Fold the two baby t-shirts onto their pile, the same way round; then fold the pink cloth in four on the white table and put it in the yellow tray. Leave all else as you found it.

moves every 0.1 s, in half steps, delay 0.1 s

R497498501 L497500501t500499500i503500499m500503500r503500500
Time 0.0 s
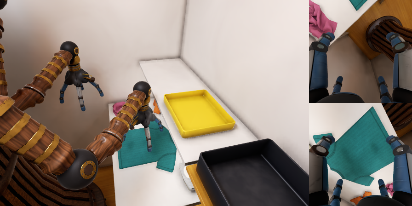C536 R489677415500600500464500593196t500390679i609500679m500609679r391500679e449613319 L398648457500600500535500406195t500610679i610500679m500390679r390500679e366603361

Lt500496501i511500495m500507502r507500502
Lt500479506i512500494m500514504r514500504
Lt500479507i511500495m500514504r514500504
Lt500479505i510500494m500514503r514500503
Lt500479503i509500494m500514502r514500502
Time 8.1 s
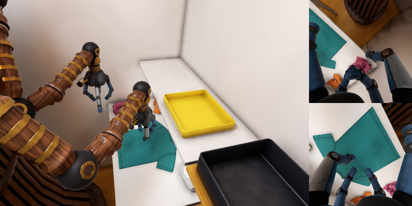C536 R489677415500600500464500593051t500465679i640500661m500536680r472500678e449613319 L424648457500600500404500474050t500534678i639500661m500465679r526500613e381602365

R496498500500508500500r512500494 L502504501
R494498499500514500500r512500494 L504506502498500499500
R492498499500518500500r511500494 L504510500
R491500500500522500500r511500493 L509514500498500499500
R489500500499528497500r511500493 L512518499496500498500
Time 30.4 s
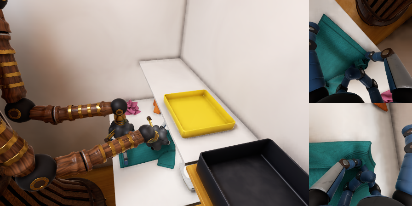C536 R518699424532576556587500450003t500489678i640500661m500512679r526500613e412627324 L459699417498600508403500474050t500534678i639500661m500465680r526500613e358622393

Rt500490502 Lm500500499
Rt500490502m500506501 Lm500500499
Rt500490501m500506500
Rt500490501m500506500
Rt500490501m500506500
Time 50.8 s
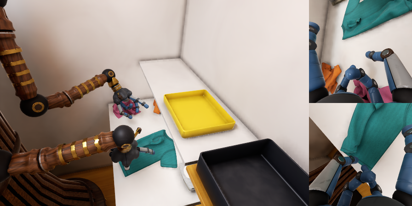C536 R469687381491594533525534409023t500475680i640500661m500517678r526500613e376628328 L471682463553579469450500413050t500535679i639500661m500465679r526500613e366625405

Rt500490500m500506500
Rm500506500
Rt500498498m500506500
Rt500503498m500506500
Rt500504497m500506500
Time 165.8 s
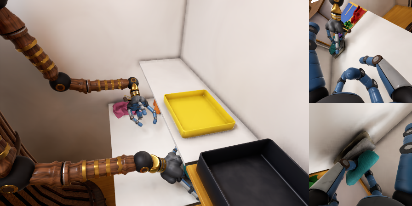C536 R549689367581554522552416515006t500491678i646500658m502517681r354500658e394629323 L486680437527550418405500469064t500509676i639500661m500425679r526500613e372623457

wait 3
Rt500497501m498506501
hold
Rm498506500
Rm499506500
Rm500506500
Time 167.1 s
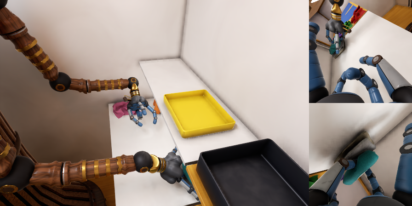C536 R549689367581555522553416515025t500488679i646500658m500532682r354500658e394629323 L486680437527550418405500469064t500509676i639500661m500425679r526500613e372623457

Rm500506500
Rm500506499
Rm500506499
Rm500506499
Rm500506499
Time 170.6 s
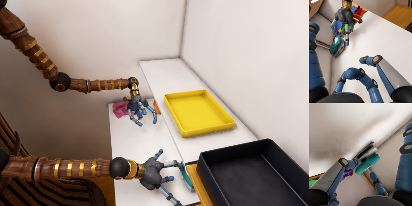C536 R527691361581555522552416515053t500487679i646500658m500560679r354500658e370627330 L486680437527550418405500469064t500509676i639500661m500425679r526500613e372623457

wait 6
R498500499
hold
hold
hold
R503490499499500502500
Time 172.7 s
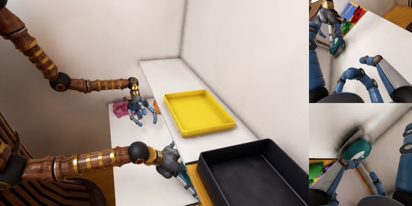C536 R545676365577561520558420516053t500488679i646500658m500560679r354500658e387629326 L486680437527550418405500469064t500509676i639500661m500425679r526500613e372623457

R561494516
R561502516
R557508515
R543518511
R527524508
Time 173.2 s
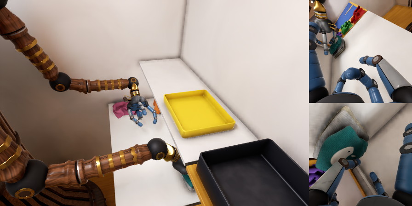C536 R562677369577561520558420516053t500488679i646500658m500560679r354500658e408628319 L486680437527550418405500469064t500509676i639500661m500425679r526500613e372623457

R511526505
R502520501
R496512498
hold
hold
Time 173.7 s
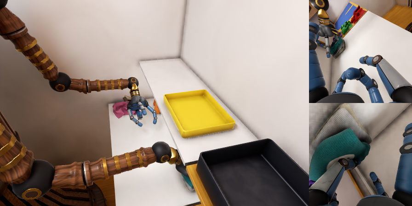C536 R565683370577561521558420516052t500488679i646500658m500560679r354500658e414627318 L486680437527550418405500469064t500509676i639500661m500425679r526500613e372623457

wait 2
R498500499
R498502499
R498506499
R498508499
R498510499
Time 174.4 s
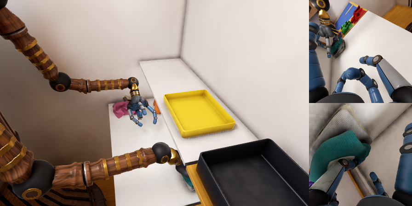C536 R565684370577560521558420516052t500488679i646500658m500560679r354500658e414627318 L486680437527550418405500469064t500509676i639500661m500425679r526500613e372623457

R498512499
R498510499
R498508499
R498508499
R498508499
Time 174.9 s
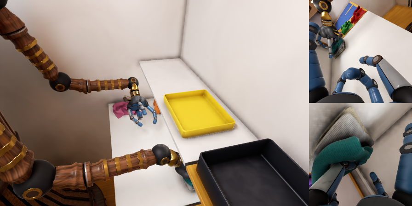C536 R565686370577561521558420516050t500491678i646500658m500560679r354500658e414626318 L486680437527550418405500469064t500509676i639500661m500425679r526500613e372623457

hold
hold
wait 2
R500494500
R500484500
R498472499
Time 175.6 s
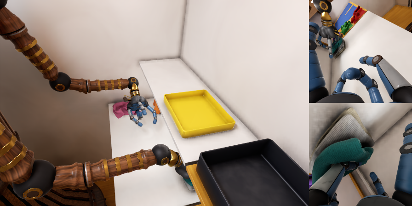C536 R565686370577561521559421516049t500491677i646500658m500560679r354500658e415626318 L486680437527550418405500469064t500509676i639500661m500425679r526500613e372623457

R496462498
R486454496
R475452493
R461460489
R450472484
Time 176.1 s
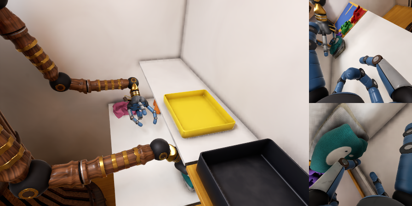C536 R562676370577561521558421516052t500488679i646500658m500560679r354500658e410627319 L486680437527550418405500469064t500509676i639500661m500425679r526500613e372623457

R443484485
R441492484
R442498483
R442500483e435500528
R439500484
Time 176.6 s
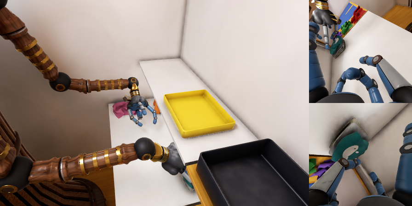C536 R547672365577561521558420516052t500488679i646500658m500560679r354500658e392629324 L486680437527550418405500469064t500509676i639500661m500425679r526500613e372623457

R439500484
R440500486
R442500483
R450500484
R459500488
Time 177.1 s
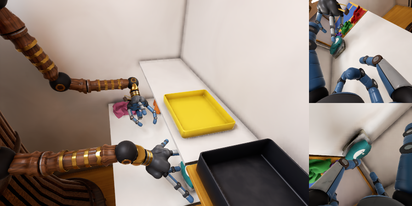C536 R531672361577561521558420516052t500488679i646500658m500560679r354500658e374627331 L486680437527550418405500469064t500509676i639500661m500425679r526500613e372623457

R469498491
R477500492
R487500494
hold
hold
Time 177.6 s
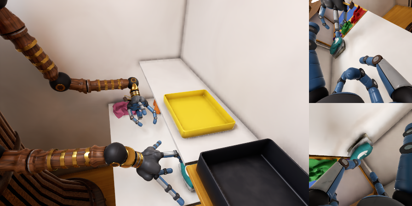C536 R524672359577560521558420516052t500488679i646500658m500560679r354500658e366625333 L486680437527550418405500469064t500509676i639500661m500425679r526500613e372623457

hold
Lt500510502m500511500
R498498499
Lt500510502m500510501
Lt500510502m500509501
Lt500510501m500509500
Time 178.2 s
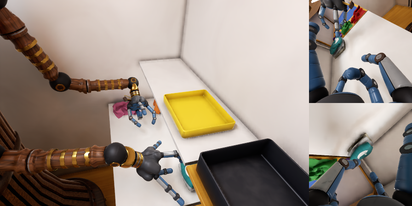C536 R524672359577561521558420516052t500488679i646500658m500560679r354500658e366625333 L486680437527550418405500469064t500519678i639500661m500435680r526500613e372623457

Lt500510501m500510500
Lt500510501m500510500
Lt500510500m500509500
Lt500510500m500510499
Lt500507499m500508499
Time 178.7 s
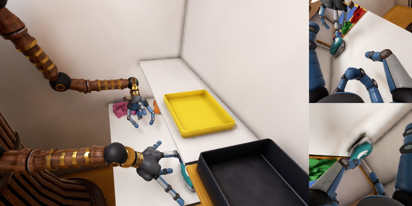C536 R524672359577561521558420516052t500488679i646500658m500560679r354500658e366625333 L486680437527550418405500469066t500536680i639500661m500451680r526500613e372623457

hold
Lt500502499
L498498499
L498496505501496498500
L498496514503490499500
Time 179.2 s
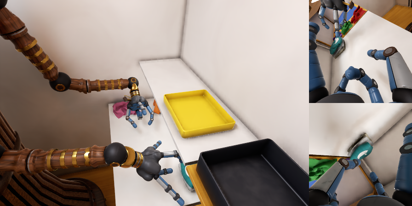C536 R524672359577561521558420516052t500488679i646500658m500560679r354500658e366625333 L486680437528550418405500468066t500542679i639500661m500457679r526500613e372623456

L496494524502484501500
L496494533502478501500
L495492540504474502500
L496492549505470502500
L497492551504468502500
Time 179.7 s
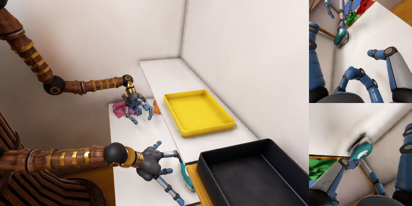C536 R524672359577561521558420516052t500488679i646500658m500560679r354500658e366625333 L486678448544553428414500448066t500542679i639500661m500457679r526500613e364626450

L499494550504466502500
L499494550503466503500
L499494552503466503500
L499496550504468502500
L500496548504468502500
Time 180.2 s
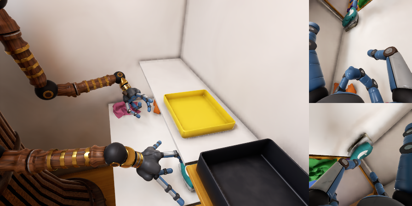C536 R524672359577561521558420516052t500488679i646500658m500560679r354500658e366626333 L487677463563556446434500424066t500542679i639500661m500457679r526500613e358628441

L500498548503466503500
L502498549503466503500
L505500548504466502500
L505500548503466503500
L505502548503468503500
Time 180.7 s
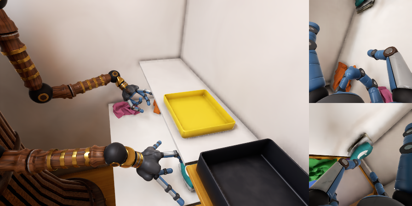C536 R524672359577561521558420516052t500488679i646500658m500560679r354500658e366626333 L489678478574559468461500408066t500542679i639500661m500457679r526500613e355629436

L506502549503468503500
L507504547503466503500
L507504547503466503500
L507506547503466503500
L508506545501466503500
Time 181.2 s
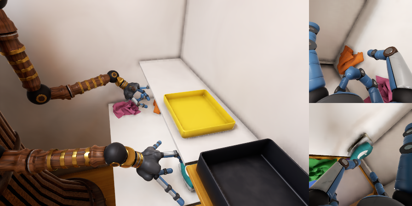C536 R524672359577561521558420516052t500488679i646500658m500560679r354500658e366626333 L491679493578562493491500400066t500542679i639500661m500457679r526500613e354629434

L509506539501470503500
L508504532501476503500
L505502522501482503500
L504502515502488501500
L501500507
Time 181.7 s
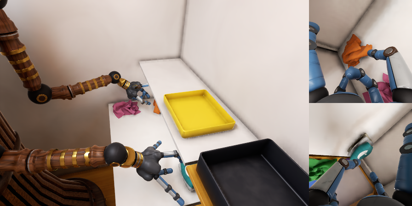C536 R524672359577561521558420516052t500488679i646500658m500560679r354500658e366626333 L493681502576564509511500401066t500542679i639500661m500457679r526500613e355629435

L499500502500498500500
hold
hold
Lt500513500m500506501
hold
Lt500514500m500506501
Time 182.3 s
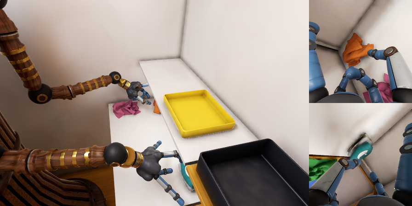C536 R524672359577561521558420516052t500488679i646500658m500560679r354500658e366626333 L493681502576564509512500401070t500550679i639500661m500460680r526500613e355629435

Lm500506501
Lm500506501
Lm500506501
Lm500506501
Lm500506500
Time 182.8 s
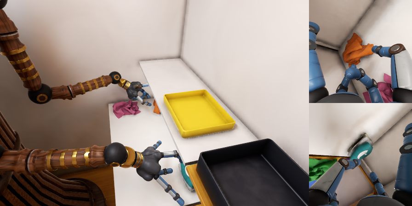C536 R524672359577561521558420516052t500488679i646500658m500560679r354500658e366626333 L493681502576564509512500401072t500559679i639500661m500468682r526500613e355629435

Lm500506500
Lm500506500
Lm500506500
Lm500506500
Lt500487500m500494500
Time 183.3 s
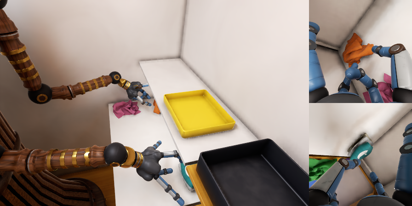C536 R524672359577561521558420516052t500488679i646500658m500560679r354500658e366626333 L493681502576564509512500401063t500559679i639500661m500477682r526500613e355629435

Lt500493504m500494500
Lt500493503
Lt500493503m500494500
Lt500493503m500494500
Lt500492502m500494500
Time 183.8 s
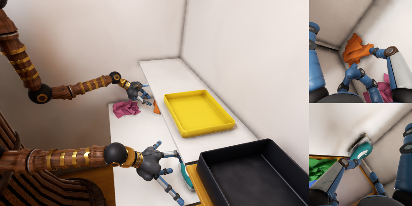C536 R524672359577561521558420516052t500488679i646500658m500560679r354500658e366626333 L493681502576564509512500401057t500547683i639500661m500470682r526500613e355629435

Lt500492502m500494500
Lt500491501m500494500
Lt500489500m500494500
Lt500486498m500494499
Lt500485496m500494499
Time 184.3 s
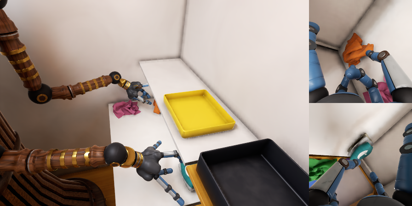C536 R524672359577561521558420516052t500488679i646500658m500560679r354500658e366626333 L493681502576564509512500401052t500533685i639500661m500461682r526500613e355629435

Lt500484495m500494499
Lt500488496m500494499
Lm500495499
Lt500497499m500495499
Re506502483 Lm500494499
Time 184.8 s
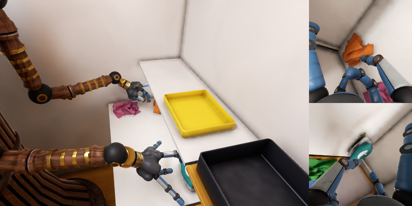C536 R524672359577561521558420516052t500488679i646500658m500560679r354500658e366626333 L493681502576564509512500401040t500513680i639500661m500454680r526500613e355629435

Re505504474 Lt500497498m500493499
Re507504475 Lm500493500
Re505504478 Lt500497498m500492500
Re505504478
Re507502479 Lt500499499
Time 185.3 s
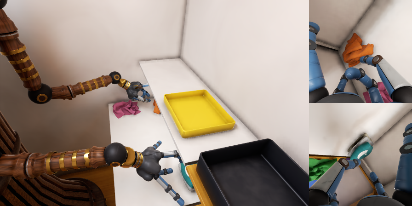C536 R524672359577560521558420516052t500488679i646500658m500560679r354500658e367626327 L493681502576564509512500401047t500510677i639500661m500443679r526500613e355629435

Re507502479
Re507502479
hold
Re506502481
L499498497503500499500
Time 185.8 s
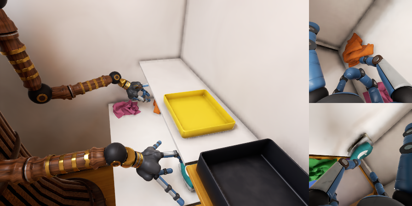C536 R524672359577560521558420516052t500488679i646500658m500560679r354500658e368627322 L493681502576564509512500401049t500509676i639500661m500441679r526500613e355629435

R496500500 L500498491506500501500
R490500498 L500498485510500502500
R486500498e494500489 L503498479516500503500
R483502499499500502500e496500485 L506498472522500505500
R478502501498500504500e492498488 L510500467525500507500
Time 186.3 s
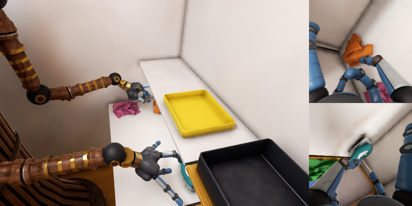C536 R522673359577561521558421516052t500488679i646500658m500560679r354500658e366627319 L494681499575564515512510401049t500509676i639500661m500441679r526500613e353629431

R477502498500500504500e489498491 L513500466529500509500
R474502499500500504500 L514502465531500509500
R471502500498500505500 L513502466530500511500
R471502500498500505500 L512500468529500513500
R471502502499500506500 L512502473528500515500
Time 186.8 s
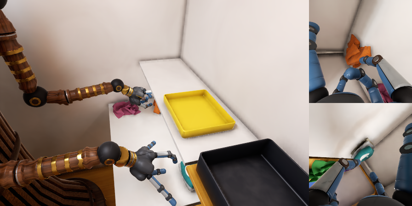C536 R515674359574564520562423517052t500488679i646500658m500560679r354500658e362626318 L498681491569565532509537408049t500509676i639500661m500441679r526500613e353629429

R468502503499500508500 L516504474528500517500
R466500502498500510500e491496485 L518504480528500517500
R464500501498500510500e493496477 L517504486528498517500
R462500501498500510500 L518506490525498518500
R458500501497500512500 L521508498523498521500
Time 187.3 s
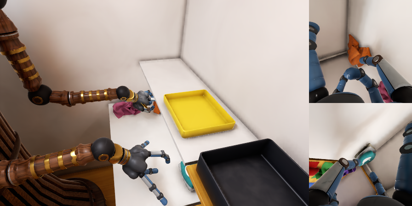C536 R507674360569570519567428518052t500488679i646500658m500560679r354500658e359624315 L502683486560564548502558419049t500509676i639500661m500441679r526500613e358629433

R459496503496500514500 L524514504521500522500e559488559
R462496502496500514500 L530518507520502524500
R464498501496500514500 L534524513519504526500
R464498501496500514500 L540526509517504525500
R466498502496500514500 L539524511516504523500
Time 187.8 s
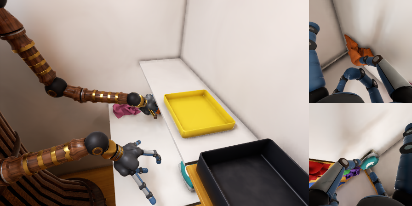C536 R495675360559579516576438521052t500488679i646500658m500560679r354500658e355623314 L510689488545564562485574434049t500509676i639500661m500441679r526500613e379623450

R471498502496500514500 L534520511513504519500
R478496501498500510500 L526516510510504516500
R482496501499500508500 L519512506508502512500
R487500501 L511508505505500509500
hold
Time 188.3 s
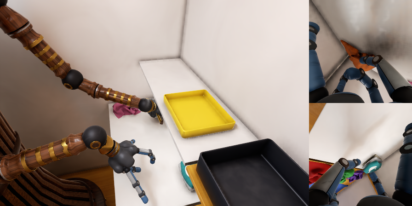C536 R489674361552584514582446522052t500488679i646500658m500560679r354500658e354623314 L518694491537562569472578444049t500509676i639500661m500441679r526500613e395616454

R496498498499500502500 L500498500
R498498499
hold
hold
L495496498496502498500
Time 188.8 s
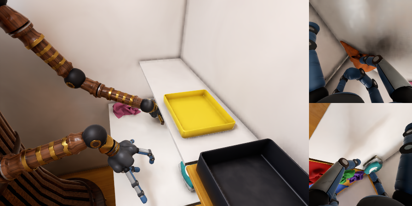C536 R488674361551585514582447522052t500488679i646500658m500560679r354500658e355623314 L519694492536563569471578444049t500509676i639500661m500441679r526500613e395616454

L491492496494502495500
L486488496489502491500
L483486494486502487500
L481482494481502483500
L479482493479500479500
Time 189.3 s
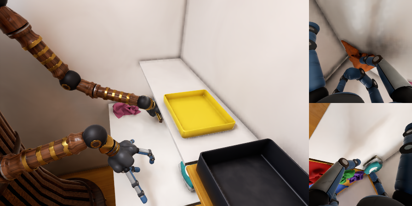C536 R488674361551585514582447522052t500488679i646500658m500560679r354500658e355623314 L516692490542566562476574437049t500509676i639500661m500441679r526500613e383621453

L478482495479500479500
L480484495479498479500
L482486496479496479500
L484488497479496479500
L487490499478492481500
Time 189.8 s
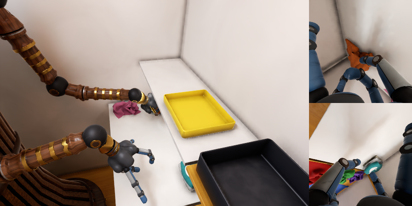C536 R488674361551585514582447522052t500488679i646500658m500560679r354500658e355623314 L512688488553569549489563423049t500509676i639500661m500441679r526500613e371625447

L490492498477490483500
L493496501476488485500
L497498503474488489500
L497500507474488490500
L496502514474488490500
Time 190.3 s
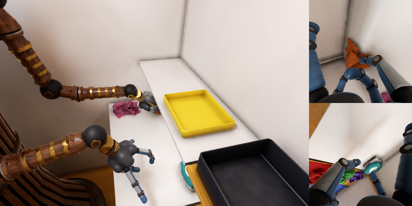C536 R488674361551585514582447522052t500488679i646500658m500560679r354500658e355623314 L510687488560571538507542410049t500509676i639500661m500441679r526500613e366627444

L493504515474490490500
L492504518472490490500
L494504519472490490500
L493506521473492492500
L494506519476494494500
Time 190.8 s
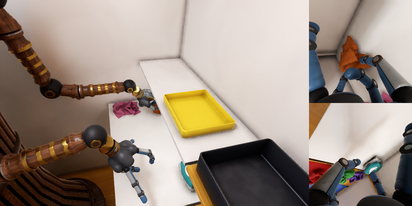C536 R488674361551585514582447522052t500488679i646500658m500560679r354500658e355623314 L509688492563573527519519404049t500509676i639500661m500441679r526500613e365627445

L493506515478496495500
L494506513485498495500
L496504509490498498500e501498518
L497500501494500499500
L497498501498500499500
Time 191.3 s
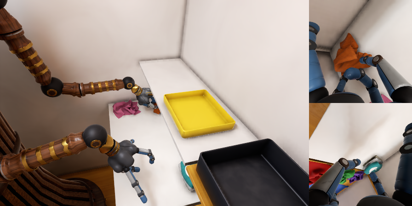C536 R488674361551585514582447522052t500488679i646500658m500560679r354500658e355624314 L508691496565574516523501403049t500509676i639500661m500441679r526500613e365626449

hold
hold
Lt500510502m500506502
hold
Lt500510502m500507501
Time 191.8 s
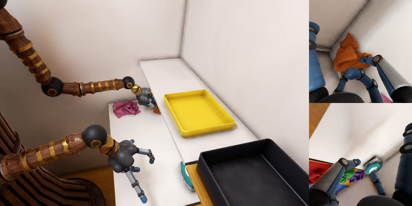C536 R488674361551585514582447522052t500488679i646500658m500560679r354500658e355624314 L508691496565574516523500403050t500511677i639500661m500442680r526500613e365626449

Lt500510502m500509500
Lt500510501m500509499
Lt500510501m500509499
Lt500510501m500509499
Lt500506500m500509499
